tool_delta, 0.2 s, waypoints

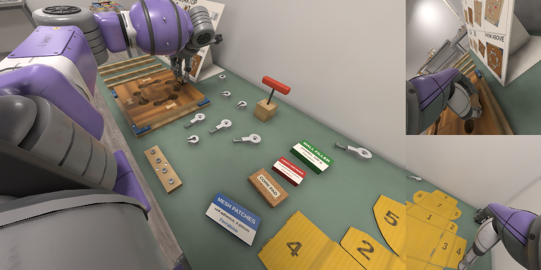R 386 95 -310, 0 100 0, 89 0 46, 96, tips 15 -12 123, 21 106 124, 4 106 125, -13 107 122. L -85 316 582, -12 99 -5, 62 4 -78, 32, tips 15 -22 124, 24 -68 126, 7 -70 125, -10 -42 56. Base. Head 53 49. Camera 379, 0 76 66, 100 0 0

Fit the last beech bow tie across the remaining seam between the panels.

R500500500t500500500i500500500m500500500r500500500 L501500505500500500485t501488497i499507498m500504499r500500501 B500500500 E499500
